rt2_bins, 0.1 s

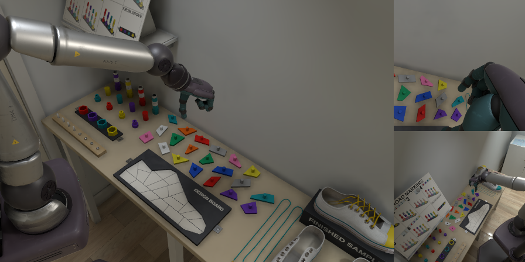R 528 83 336, 0 0 -100, 100 0 0, 43, tips 15 5 125, 15 82 126, 6 44 74, -10 40 66, -21 39 60. Camera 208 -582 955, 31 65 -69, 90 -43 1

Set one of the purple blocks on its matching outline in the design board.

0 132 123 127 128 128 128 180 128 130 128 128 125 128 128 128 128 128 128 128 128 128 128
